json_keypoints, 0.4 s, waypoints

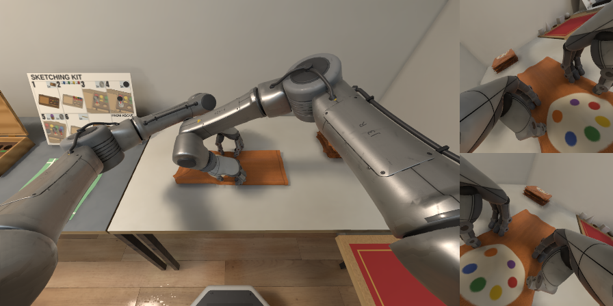R 526 5 19, 15 -1 -99, 9 -100 3, 39, tips 14 23 134, 25 78 135, 6 78 135, -11 78 131. L 652 5 20, -14 -2 -99, 8 100 -3, 38, tips 14 -23 135, 25 -78 136, 6 -78 135, -11 -79 131. Base. Head 0 46. Camera 135 1 560, 69 0 -72, 0 -100 0
{"right": {"points": [507.2, 6.8, 138.1, 523.1, 34.1, 18.7, 528.2, -24.1, 20.3], "thumb": [14.1, 23.3, 134.1], "index": [24.7, 78.0, 135.2], "middle": [6.3, 78.1, 135.1], "ring": [-11.2, 78.3, 131.0]}, "left": {"points": [669.0, 7.0, 138.4, 654.5, 33.8, 18.7, 649.6, -24.2, 20.5], "thumb": [14.1, -23.4, 134.5], "index": [25.0, -77.8, 135.7], "middle": [6.5, -78.0, 135.4], "ring": [-11.1, -78.5, 131.0]}, "base": [0.0, 0.0, 0.000], "head": [0.001, 0.805]}

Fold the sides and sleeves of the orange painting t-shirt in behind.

{"right": {"points": [508.7, 7.4, 136.5, 523.3, 27.4, 17.0, 527.4, -17.5, 18.5], "thumb": [15.6, 30.4, 134.1], "index": [24.7, 70.9, 135.3], "middle": [6.3, 70.5, 134.9], "ring": [-11.1, 71.2, 131.0]}, "left": {"points": [667.4, 8.4, 132.3, 651.7, 25.1, 12.8, 648.5, -15.4, 14.4], "thumb": [15.6, -32.6, 134.6], "index": [25.0, -67.3, 135.8], "middle": [6.5, -69.2, 135.2], "ring": [-11.1, -71.4, 131.0]}, "base": [-1.0, 0.0, -0.001]}
